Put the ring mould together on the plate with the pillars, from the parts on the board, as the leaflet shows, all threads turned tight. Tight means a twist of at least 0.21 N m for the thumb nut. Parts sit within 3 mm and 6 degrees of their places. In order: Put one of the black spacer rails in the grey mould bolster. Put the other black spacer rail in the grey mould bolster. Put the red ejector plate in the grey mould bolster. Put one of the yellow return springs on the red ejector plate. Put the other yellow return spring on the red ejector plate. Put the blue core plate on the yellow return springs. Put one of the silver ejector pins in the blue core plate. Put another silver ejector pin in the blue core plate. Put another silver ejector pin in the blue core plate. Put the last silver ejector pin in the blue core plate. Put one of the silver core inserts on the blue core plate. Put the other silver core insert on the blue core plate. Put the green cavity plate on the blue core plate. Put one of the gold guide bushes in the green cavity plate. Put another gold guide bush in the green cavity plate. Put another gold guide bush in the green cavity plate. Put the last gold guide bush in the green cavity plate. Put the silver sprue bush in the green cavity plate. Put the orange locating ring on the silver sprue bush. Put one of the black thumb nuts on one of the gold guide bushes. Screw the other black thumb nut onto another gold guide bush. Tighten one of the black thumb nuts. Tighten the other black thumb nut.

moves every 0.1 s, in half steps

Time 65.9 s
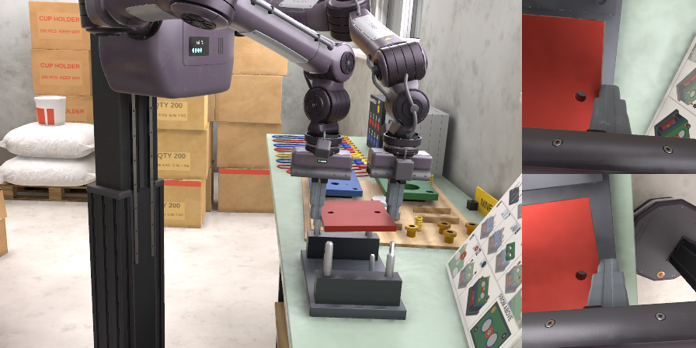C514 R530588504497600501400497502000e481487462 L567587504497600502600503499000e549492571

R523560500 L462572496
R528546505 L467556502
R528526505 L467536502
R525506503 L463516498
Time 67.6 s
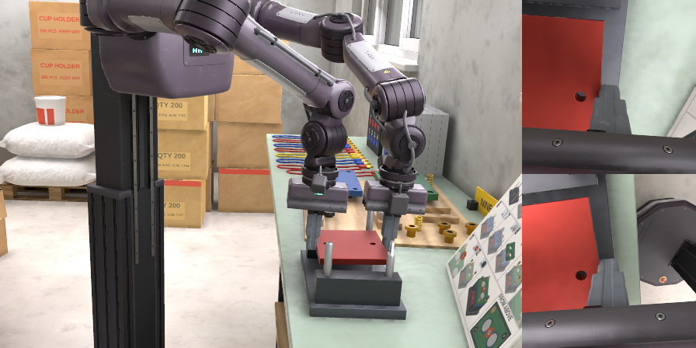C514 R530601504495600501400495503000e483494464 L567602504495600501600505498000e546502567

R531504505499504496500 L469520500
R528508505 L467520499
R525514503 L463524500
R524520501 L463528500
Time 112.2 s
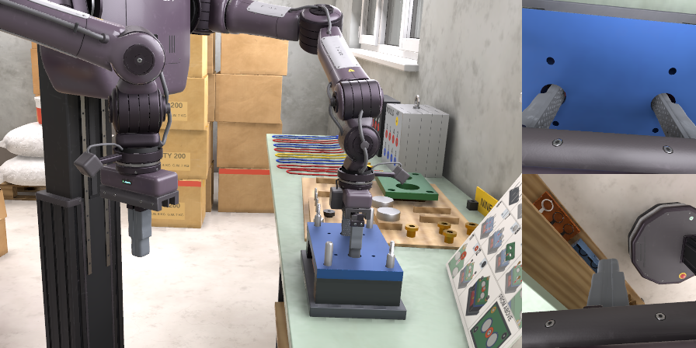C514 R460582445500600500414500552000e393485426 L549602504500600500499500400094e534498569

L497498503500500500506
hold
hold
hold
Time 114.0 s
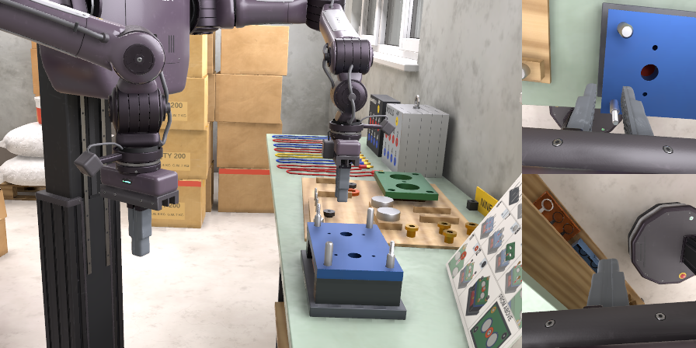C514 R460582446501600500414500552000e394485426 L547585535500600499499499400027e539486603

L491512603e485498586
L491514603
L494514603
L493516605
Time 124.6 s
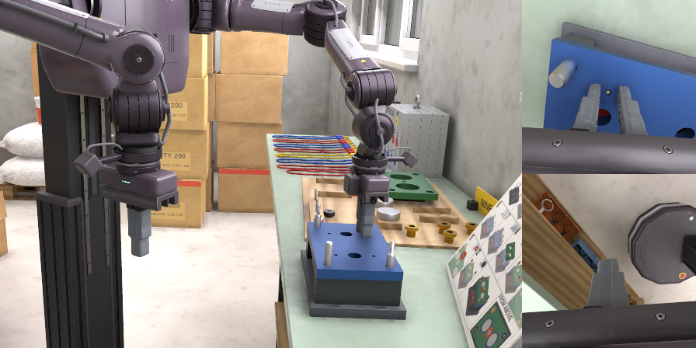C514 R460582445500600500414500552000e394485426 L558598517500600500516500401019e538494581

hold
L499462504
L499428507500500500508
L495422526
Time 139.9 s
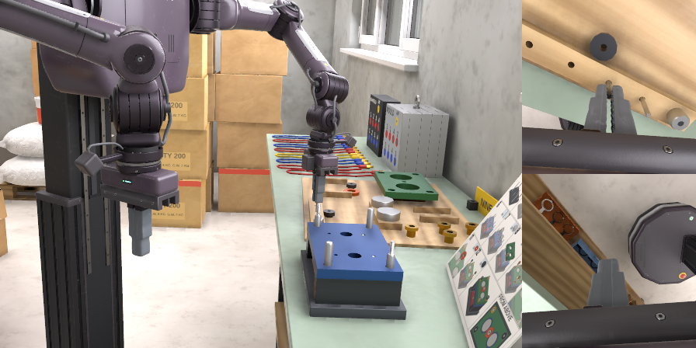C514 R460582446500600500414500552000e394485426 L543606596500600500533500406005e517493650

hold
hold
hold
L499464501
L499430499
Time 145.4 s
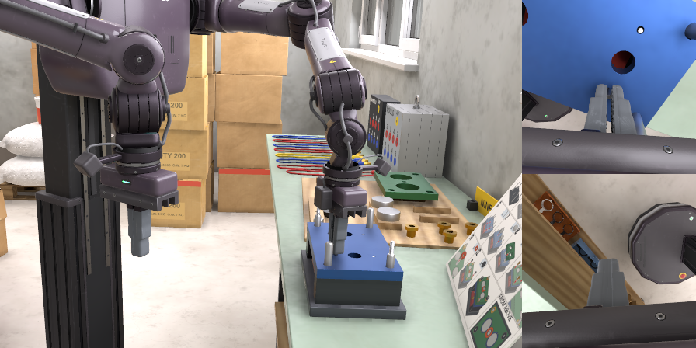C514 R460582445500600500414500552000e394485426 L540598490500600500533500406005e528495556

hold
hold
hold
L500498503500500500514
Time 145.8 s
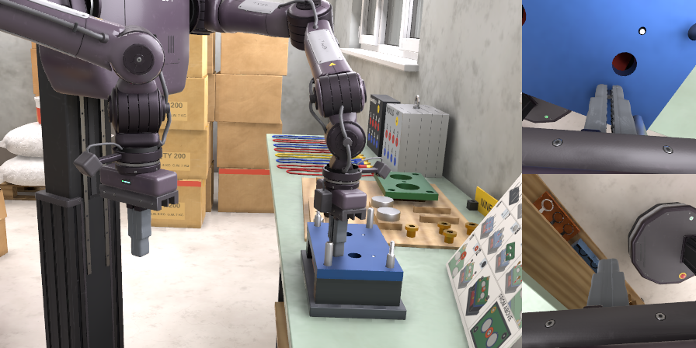C514 R460582445501600500414500552000e394485426 L540598490500600500533500406005e528495556

hold
L497498503
hold
hold
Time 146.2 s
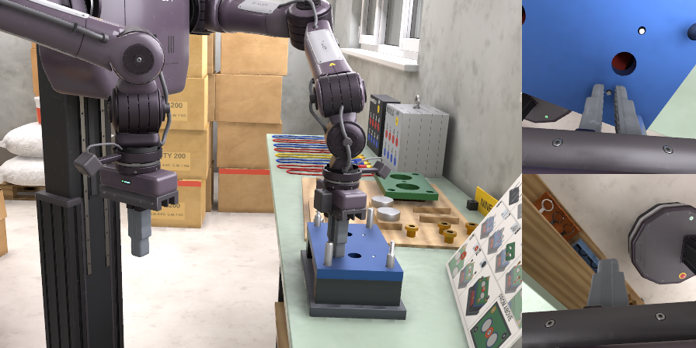C514 R460582445500600500414500552000e394485426 L540598490500600500533500406011e527495556

hold
hold
hold
L499466504
L499432507500500500508e509460508
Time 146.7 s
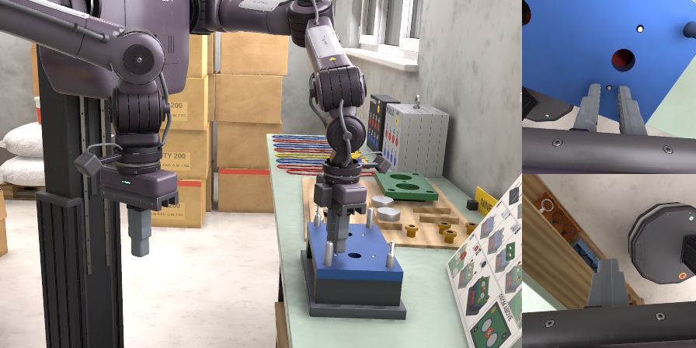C514 R460582445500600500414500552000e394485426 L540593490500600500533500406019e528494557

L502424521e514450522
L499434541
L501454579500500500500
L501474610
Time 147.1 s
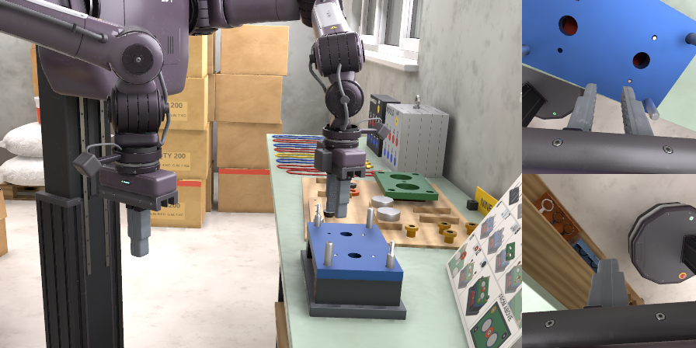C514 R460582445501600500414500552000e394486426 L540581502500600500533500406027e534484568

L501492627
L501502627
L500512626e511494603
L498518624
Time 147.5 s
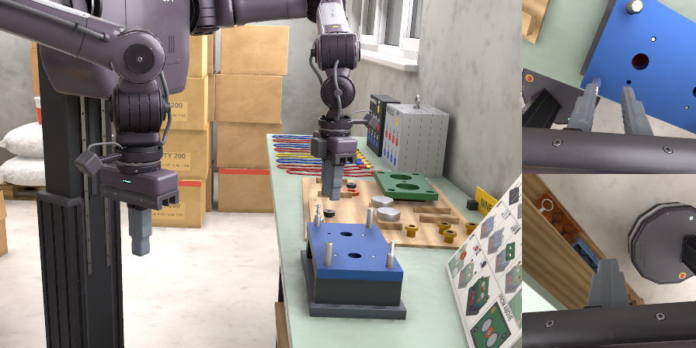C514 R460582446500600500414500552000e394486426 L541582530500600500533500406027e539482594

L500522623
L501524624
L501526624
L500530623
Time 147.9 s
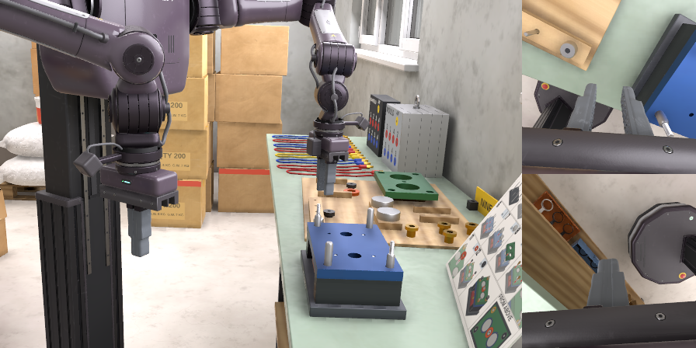C514 R460582445500600500414500552000e394485426 L541588556500600500533500406027e536484619

L500532617
L500532609e456526588
L500532592e457530575
Re504500499 L499528575e462526556
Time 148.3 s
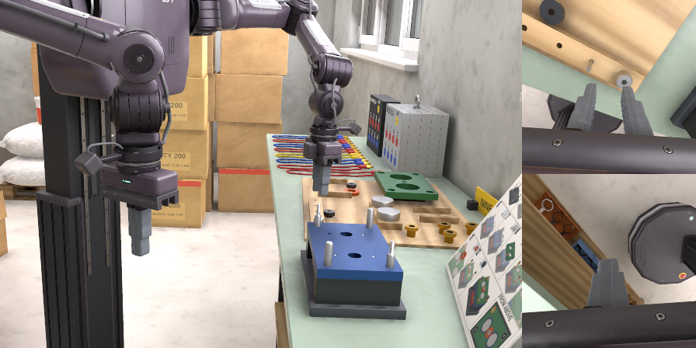C514 R460582446501600500414500552000e394486426 L542595578500600500533500406027e526489640

L501524551
L500520528
L499510513
hold
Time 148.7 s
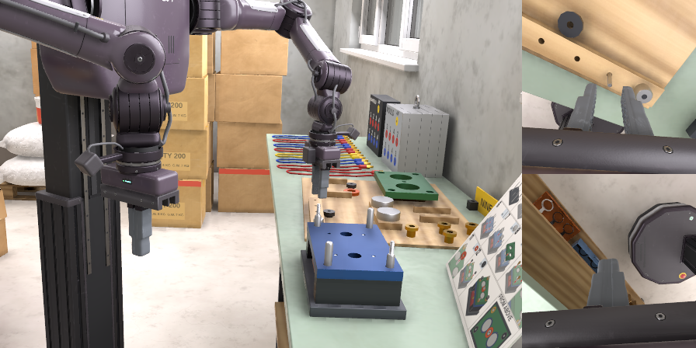C514 R460582446500600500414500552000e394486426 L542599584500600500533500406027e522491645

hold
hold
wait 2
L499500499
L499500496
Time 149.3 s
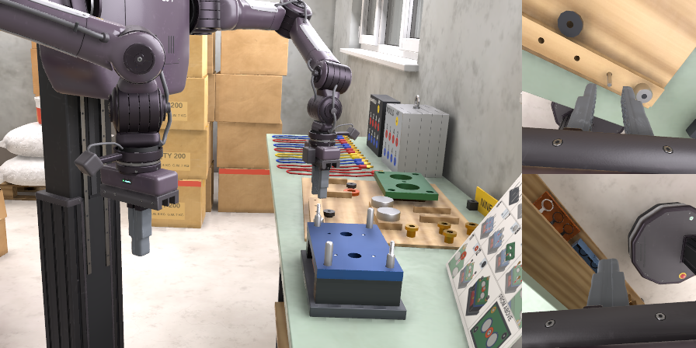C514 R460582446500600500414500552000e394486426 L542599584500600500533500406027e522491645

hold
hold
hold
L497518503
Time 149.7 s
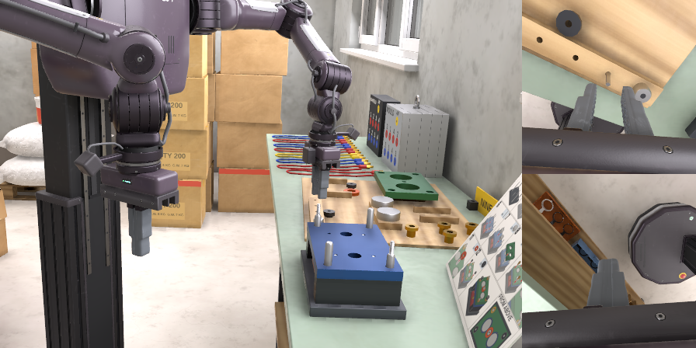C514 R460582446500600500414500552000e394486426 L542599583500600500533500406027e522491644

L497534503
L499534501
L500524500
L499512501
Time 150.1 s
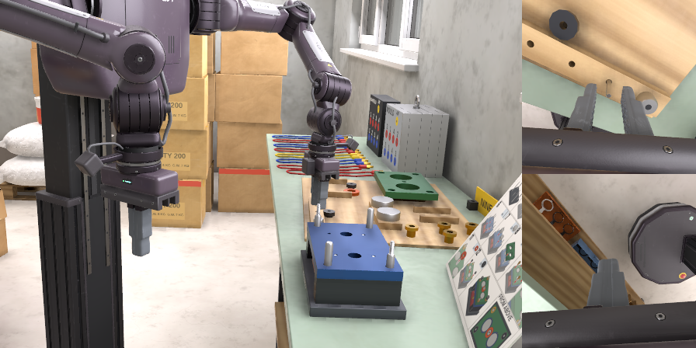C514 R460582446500600500414500552000e394486426 L542606584500600500533500406027e524493642

hold
hold
L499498501500500500474
L499498501
hold
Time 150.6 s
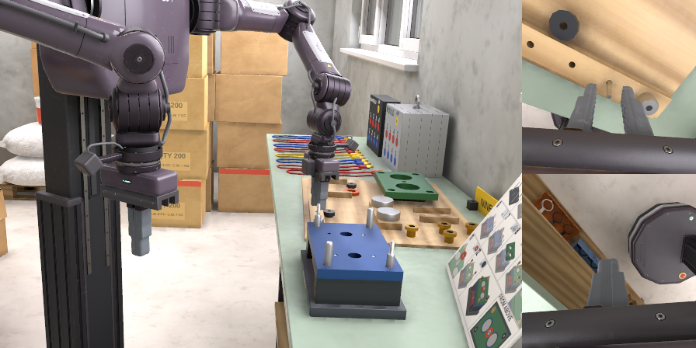C514 R460582446500600500414500552000e394486426 L542606584500600500533500406027e524493642

hold
hold
hold
hold
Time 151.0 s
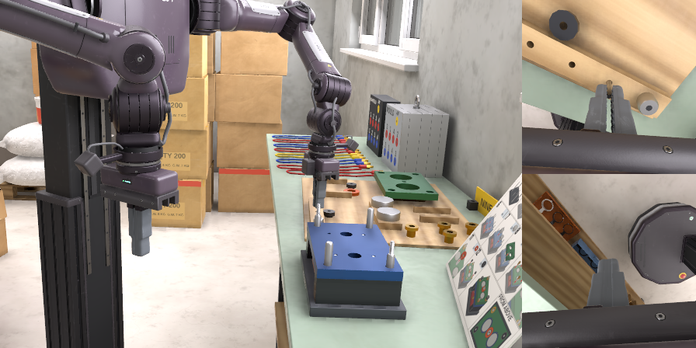C514 R460582446500600500414500552000e394486426 L542606584500600500533500406005e524493642

hold
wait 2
L497460500
L497422497
L498406484
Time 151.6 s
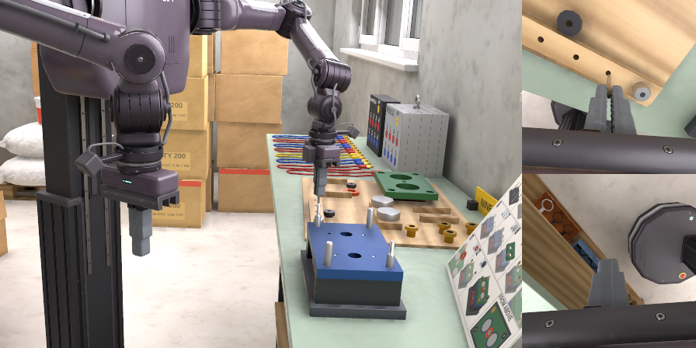C514 R460582446500600500414500552000e394486426 L542596583500600500533500406005e522492645

L498406465
L496414429e535470456
L498428397e557468419
L499444378e563468396
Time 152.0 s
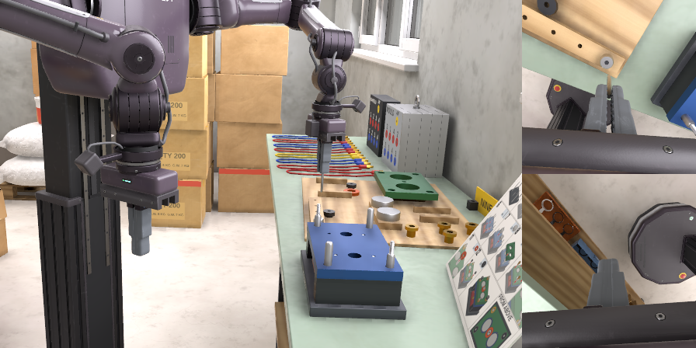C514 R460582446500600500414500552000e394486426 L542578566500600500533500406005e528486637

L494456371e555460383
L493468370e545462371
L494480371e531460365
L494496371e518472364
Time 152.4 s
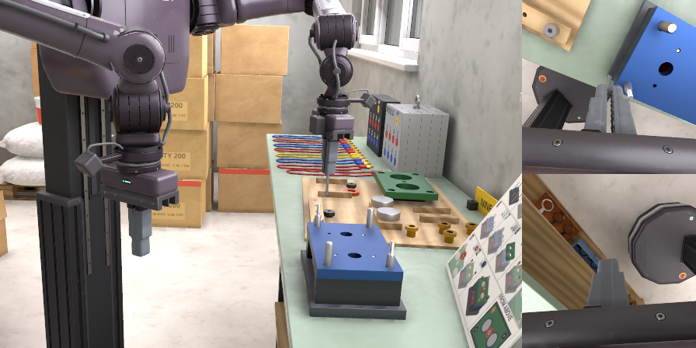C514 R460582445500600500414500552000e394486426 L541573537500600501533501406005e537478609

L496512381
L495534405
L498548436
L500546469
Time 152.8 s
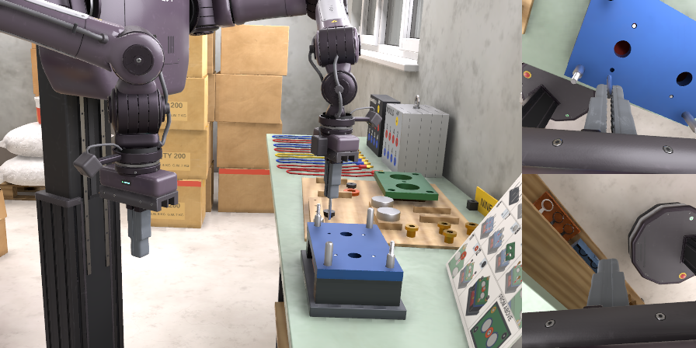C514 R460582445500600500414500552000e394486426 L540579519500600501533501406005e538480587

L500536494
L500520503
hold
hold
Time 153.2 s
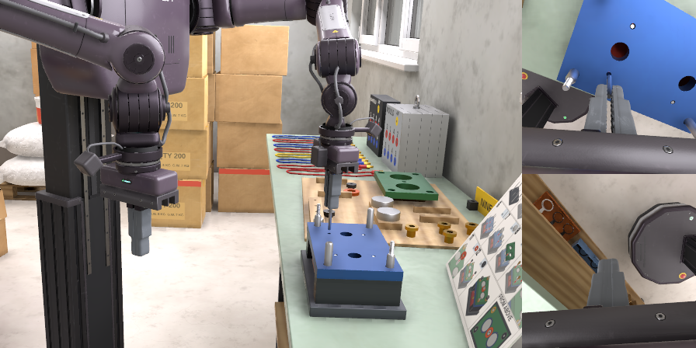C514 R460582445501600500414500552000e393486426 L540584517500600500533500406005e538483585

hold
L499500501
L499506504
L499510504
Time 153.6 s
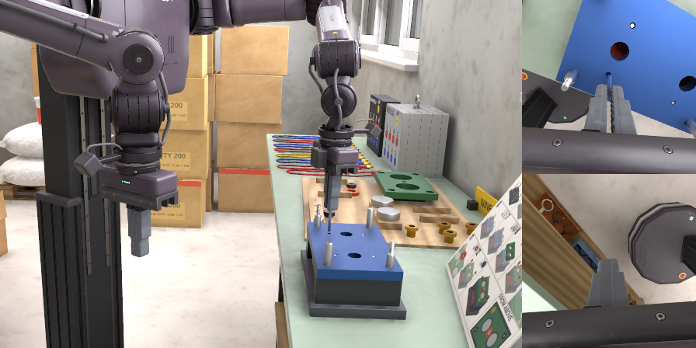C514 R460582445501600500414500552000e393486426 L540585517500600500533500406005e538483584

L499510504
L500508503
L500510503
L499510504
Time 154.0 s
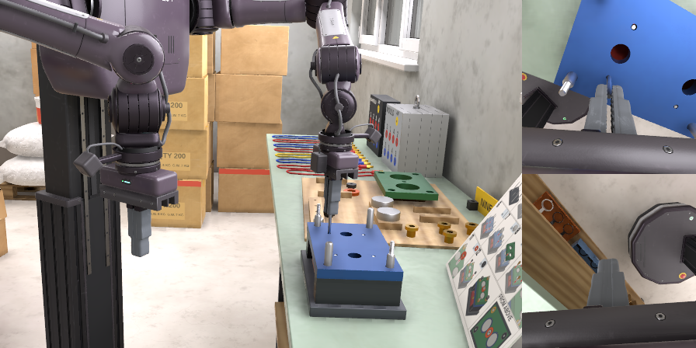C514 R460582445500600500414500552000e393486426 L540588517500600500533500406005e538485584

L497510503
L499508504
hold
hold
hold
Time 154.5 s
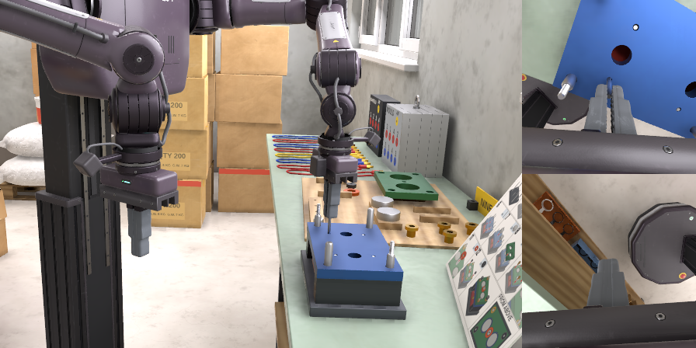C514 R460582445500600500414500552000e393486426 L540589518500600500533500406005e538486584

L499498501
L499502501
L500522503
L500542503
L500540503
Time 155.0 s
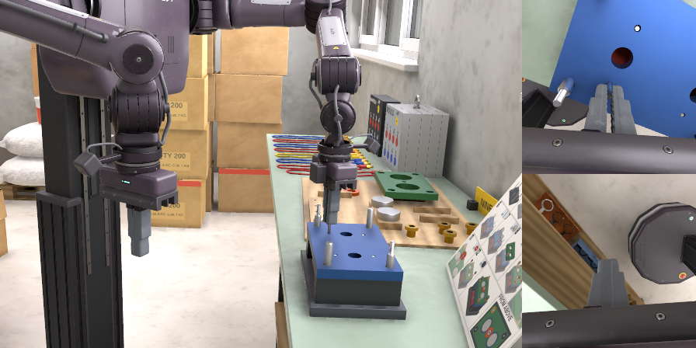C514 R460582445501600500414500552000e393486426 L540594517500600500533500406005e538489583

L499528504e498510487
L499514501e500506489
L499502501e499502493
hold
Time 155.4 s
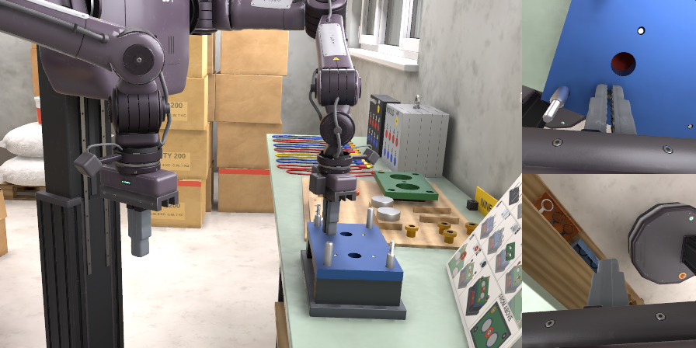C514 R460582445500600500414500552000e393486426 L540598517500600500533500406005e538490581

hold
hold
hold
L499498504
L500498506
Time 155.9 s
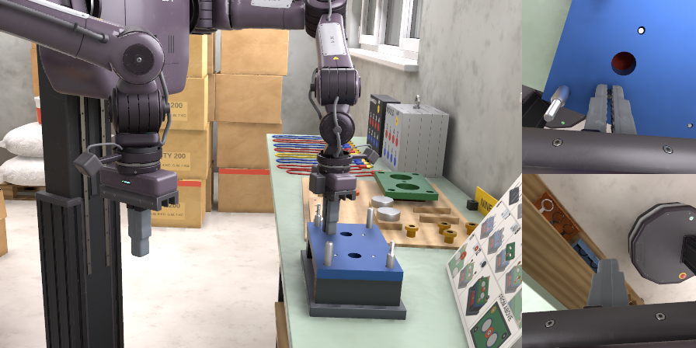C514 R460582445500600500414500552000e393486426 L540598518500600500533500406005e538490581

hold
hold
L500500503500500500514
hold
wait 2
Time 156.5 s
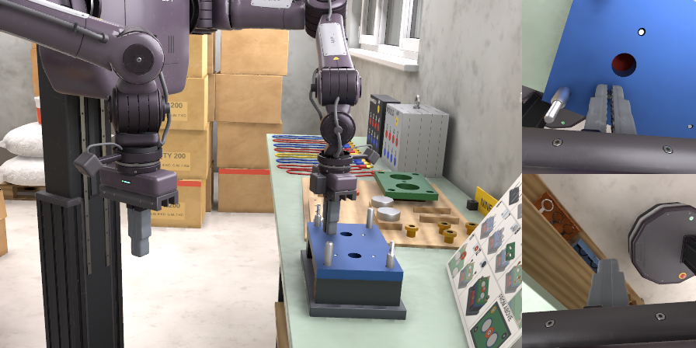C514 R460582445500600500414500552000e393486426 L540598518500600500533500406007e538490582

L497498503
hold
hold
hold
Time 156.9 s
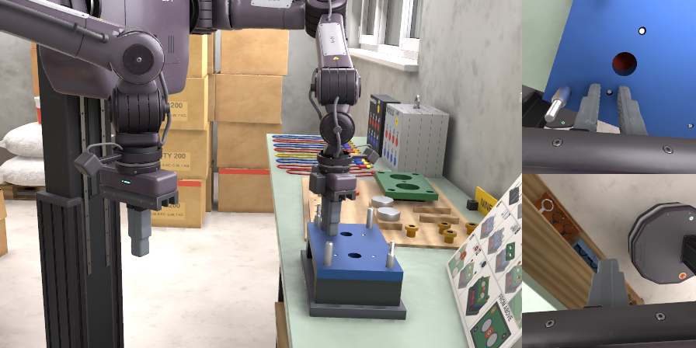C514 R460582445501600500414500552000e393486426 L540598518500600500533500406019e538490582

L500462503
L500424503
L503412508
L506420520500500500540
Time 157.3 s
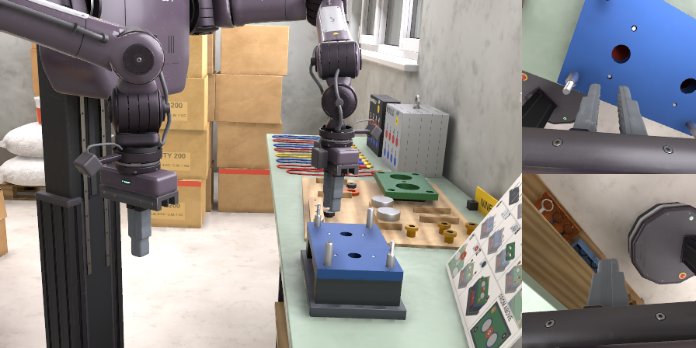C514 R460582445501600500414500552000e393486426 L541583519500600500533500406019e538483585

L522442552500500500540
L540468584500500500540e501474576
L553494608500500500540
L558508618500500500540
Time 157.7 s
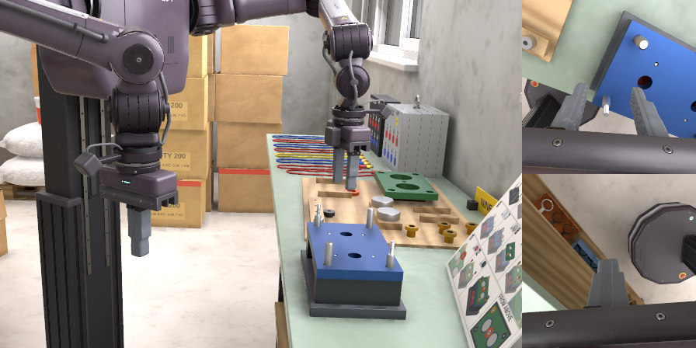C514 R460582445500600500414500552000e394486426 L550578537500600500533500406054e538478602

L556520620500500500531
L556526617
L556530617e482510567
L555532615e481518560
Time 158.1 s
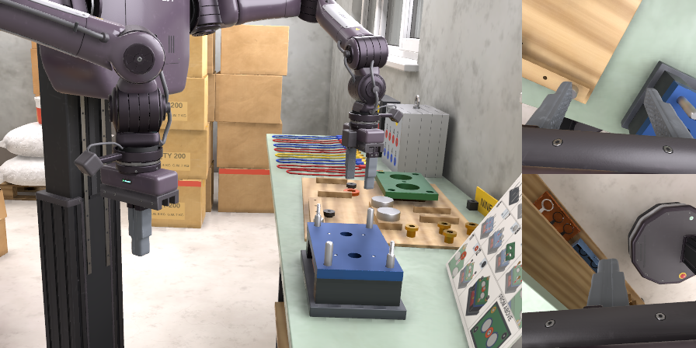C514 R460582446501600500414500552000e393486426 L563584562500600500533500406078e535480621

L556534614e479530558
L554538617e479532550
L555538615e482528538
L555540613e486528526
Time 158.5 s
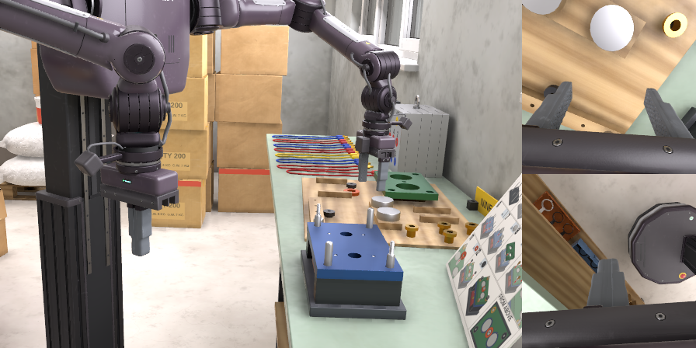C514 R460582446500600500414500552000e394486426 L576592588500600499533500406078e530487633

L553540608e493520513
L548538603e497520506
L542532589e504524499
L533526572e507524493
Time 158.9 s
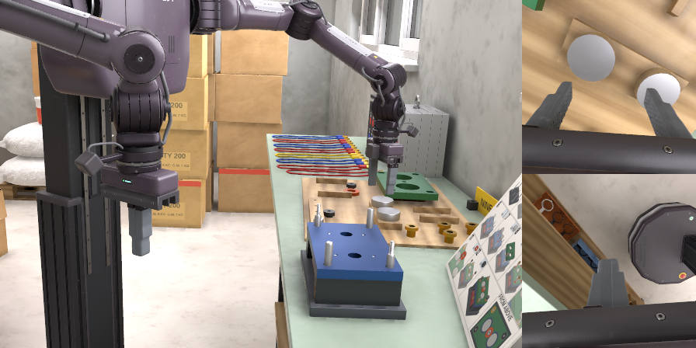C514 R460582446500600500414500552000e394486426 L585600607500600499533500406078e528491636

L523518551
L514512534
L506504517
hold
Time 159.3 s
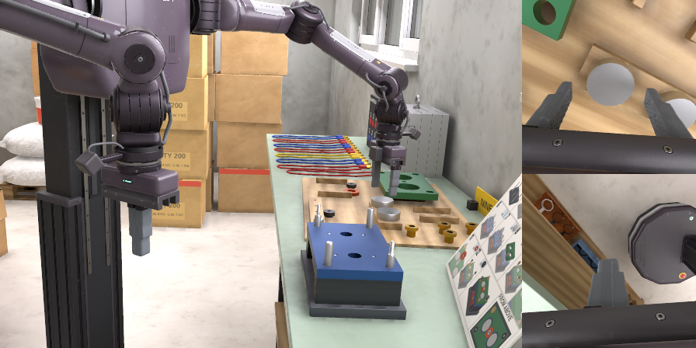C514 R460582446500600500414500552000e394486426 L590603615500600499533499406078e529494635

hold
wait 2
L497498497
L496498496
hold
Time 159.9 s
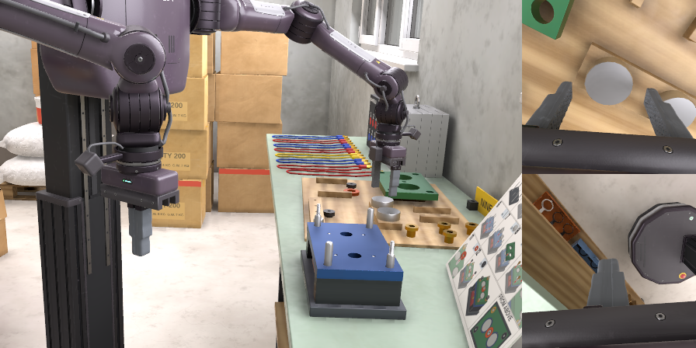C514 R460582446500600500414500552000e394486426 L589603615500600500533500406078e529494635

hold
hold
L497520500
L497544500
L497544500
